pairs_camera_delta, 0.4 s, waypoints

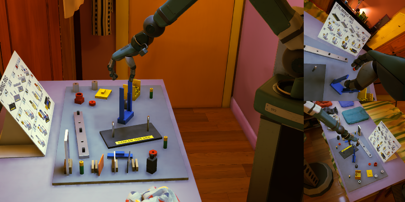R -107 -87 1607, -1 87 50, -94 -17 28, 47, tips 15 16 124, 23 78 126, 6 77 125. Base. Camera 885, 4 -89 -46

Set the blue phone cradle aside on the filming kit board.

position x=+10 y=+3 z=+55 rotation rx=+0.8 ry=+3.1 rz=+1.6 grip=+1 thumb thumb_x=+0 thumb_y=+0 thumb_z=+0 index index_x=+0 index_y=+0 index_z=+0 middle middle_x=+0 middle_y=+0 middle_z=-1 | base forward=+0 left=+0 turn_left=+0.0
